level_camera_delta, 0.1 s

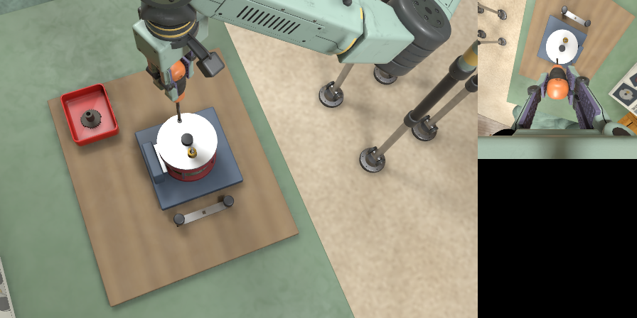R -49 679 359, 0 100 0, -70 -1 -71, 31. Base. Camera 1752, 6 95 32, 100 -7 0

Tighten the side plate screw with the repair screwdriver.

R498503498500561500469 B500500500
